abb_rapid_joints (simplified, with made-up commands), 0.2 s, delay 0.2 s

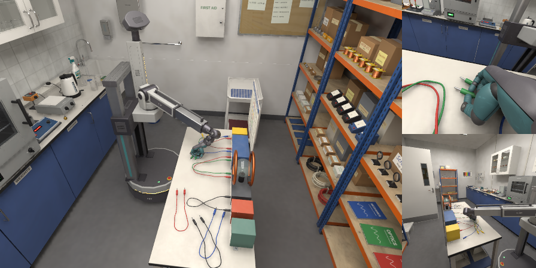R joints 37 83 246 -37 -108 163, 491 -512 -3, -10 -45 -89, -97 25 -2, 0, tips 19 36 104, 20 56 101, 6 35 82, -8 30 73, -17 31 63. Torso joints 611. Base. Camera 598 -1783 1152, -5 81 -59, 100 6 1
MoveAbsJ [37.3,82.6,246.5,-36.8,-107.6,163.2], v10, fine, tool0;
g_MoveTo 0.0;
Set_thumb [18.5,36.5,104.1];
Set_index [19.5,56.2,101.4];
Set_middle [6.2,34.7,81.6];
Set_ring [-8.4,30.2,73.0];
Set_little [-16.6,30.9,63.0];
Set_torso [610.9];
Set_base [0.0,0.0,0.0];

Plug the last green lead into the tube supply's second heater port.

MoveAbsJ [37.3,82.8,243.0,-36.7,-106.6,163.5], v80, fine, tool0;
Set_thumb [18.6,46.1,98.7];
Set_index [20.6,49.2,98.9];
Set_middle [7.1,33.6,76.2];
Set_ring [-8.7,28.8,67.4];
Set_little [-16.0,30.2,58.9];
Set_base [0.0,0.1,0.0];
